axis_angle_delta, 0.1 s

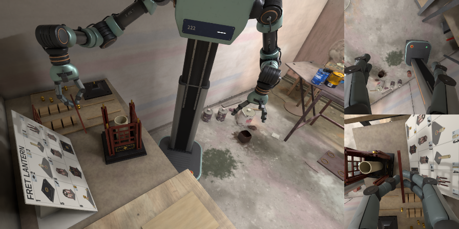R 525 -462 1170, 18 16 -97, 62 -78 -1, 1, tips 0 -10 145, 12 8 147, -12 9 146. L 270 285 1056, 0 0 -100, 0 -100 0, 126, tips 0 75 145, 12 -74 147, -12 -74 147. Base. Camera 1048 -52 1669, -74 -4 -67, -15 98 11

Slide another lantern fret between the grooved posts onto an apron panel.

right position: -1.8 2.7 2.4; rotation: -0.33 0.16 -0.93 2.7; gripper: 0.0; thumb: 0.0 1.2 -0.5; index: 0.0 -1.1 -0.4; middle: 0.0 -1.0 -0.4
left position: 0.0 0.1 0.0; rotation: -0.98 0.20 -0.01 0.1
base: 0.0 0.0 0.0
